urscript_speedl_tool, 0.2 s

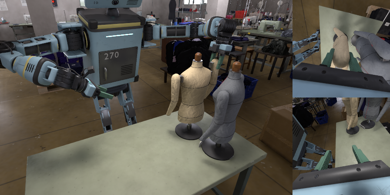R -190 399 799, 69 55 47, 54 4 -84, 68. L 380 325 993, -15 99 -7, 44 0 -90, 43. Base. Camera 733, 0 47 88, 100 0 0

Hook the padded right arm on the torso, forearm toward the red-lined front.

speedl(in_tool([0.000, 0.000, 0.000, 0.00, 0.00, 0.00]), a=5) # right
rq_move(97) # right
speedl(in_tool([-0.006, 0.015, 0.026, 0.00, 0.00, 0.00]), a=5) # left
rq_move(178) # left
set_base([0.000, 0.000, 0.00])
